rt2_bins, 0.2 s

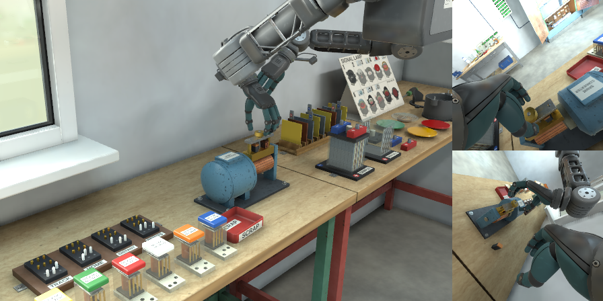R 539 -112 245, 39 11 -92, -17 98 4, 46, tips 15 16 124, 21 77 125, 4 77 125, -12 78 122. L 404 83 198, -1 -1 -100, 100 -2 -1, 49, tips 15 -15 124, 21 -79 125, 4 -79 125, -12 -80 122. Base. Camera -536 1266 707, 63 -69 -36, -74 -68 2

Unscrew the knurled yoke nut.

0 128 128 128 128 128 128 133 128 128 128 128 128 128 128 128 128 128 128 128 128 129 124 128 128 120 124 128 128 128 128 128 128 128 128 128 128 128 128 128 128 128
